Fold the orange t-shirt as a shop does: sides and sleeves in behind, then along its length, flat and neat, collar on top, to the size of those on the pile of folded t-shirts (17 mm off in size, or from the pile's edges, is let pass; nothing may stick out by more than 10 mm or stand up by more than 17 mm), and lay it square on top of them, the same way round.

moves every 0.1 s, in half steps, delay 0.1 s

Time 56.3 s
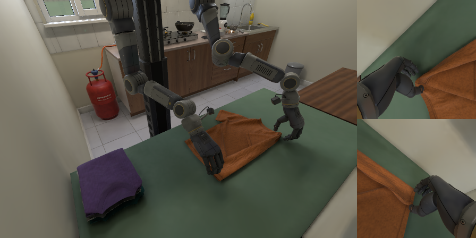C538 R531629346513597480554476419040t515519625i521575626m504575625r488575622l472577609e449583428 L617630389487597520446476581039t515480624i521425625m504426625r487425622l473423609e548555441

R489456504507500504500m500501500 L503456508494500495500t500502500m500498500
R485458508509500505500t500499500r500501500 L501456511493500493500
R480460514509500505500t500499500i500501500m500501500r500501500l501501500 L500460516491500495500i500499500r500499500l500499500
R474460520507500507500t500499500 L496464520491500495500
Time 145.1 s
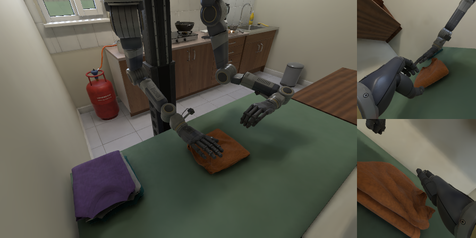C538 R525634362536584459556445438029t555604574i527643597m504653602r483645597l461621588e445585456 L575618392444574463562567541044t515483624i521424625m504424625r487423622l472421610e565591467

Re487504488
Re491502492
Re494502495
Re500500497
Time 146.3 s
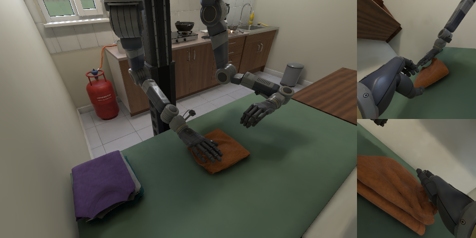C538 R525639362532587462556450434029t555604574i527643597m504653602r483645597l461621588e448585457 L575618392444574463562567541044t515483624i521424625m504424625r487423622l472421610e565591467

R496518502
R496516502
R493516502
R492516501
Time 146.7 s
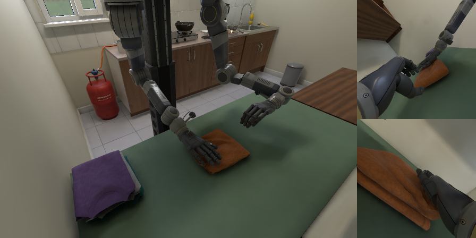C538 R524643363531588463557452433029t555604574i527643597m504653602r483645597l461621588e448585456 L575618392444574463562567541044t515483624i521424625m504424625r487423622l472421610e565591467

R493518502
R494516500500502500500
R494514500
R494510500
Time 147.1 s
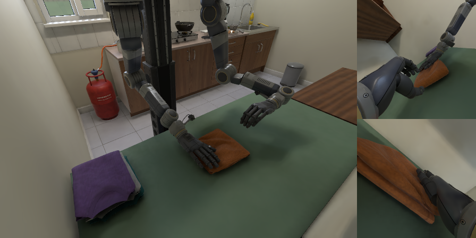C538 R523647363531588463556452432029t555604574i527643597m504653602r483645597l461621588e442587451 L575618392444574463562567541044t515483624i521424625m504424625r487423622l472421610e565591467

R494506500
hold
hold
R499500501
hold
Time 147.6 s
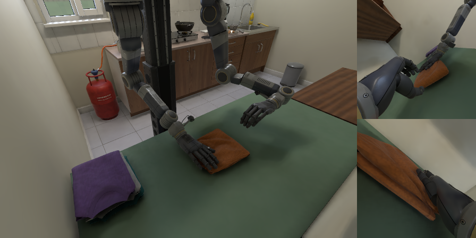C538 R522648362530588463556452432029t555604574i527643597m504653602r483645597l461621588e440588449 L575618392444574463562567541044t515483624i521424625m504424625r487423622l472421610e565591467

R499502501
R499504501
R499504501t501500500
R499504499
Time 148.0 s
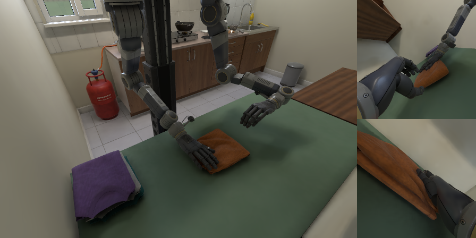C538 R523648363530588463556452432029t555604574i527643597m504653602r483645597l461621588e439588449 L575618392444574463562567541044t515483624i521424625m504424625r487423622l472421610e565591467

R499504499
R499504501t501499500
hold
R499502501t500500501
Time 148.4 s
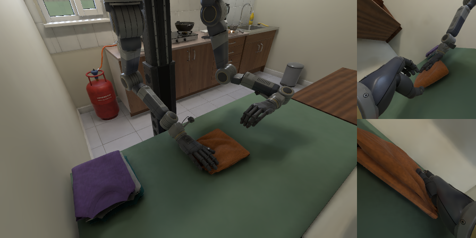C538 R523649362530588463556452432029t556604574i527643597m504653602r483645597l461621588e439588447 L575618392444574463562567541044t515483624i521424625m504424625r487423622l472421610e565591467

R499504501
R499504501
R499504501
R499504499
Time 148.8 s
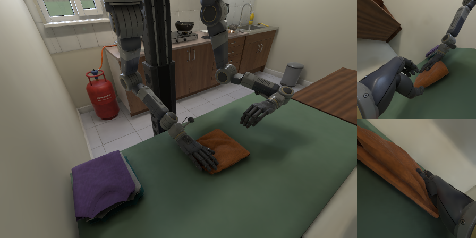C538 R523650363531588463556452432030t556604575i527643596m504653602r483645597l461621588e438588447 L575618392444574463562567541044t515483624i521424625m504424625r487423622l472421610e565591467

R499504499
Rt499500500
R499504501
hold
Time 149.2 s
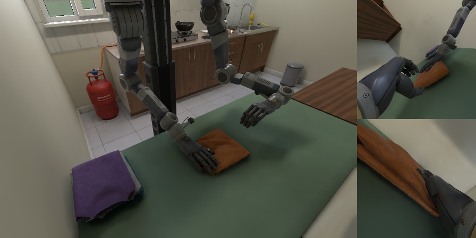C538 R523651362531588463556452432030t555604575i527643596m504653602r483645597l461621588e438589446 L575618392444574463562567541044t515483624i521424625m504424625r487423622l472421610e565591467

R499504501
R499504501
R499504501t501500500i500500501
hold
hold
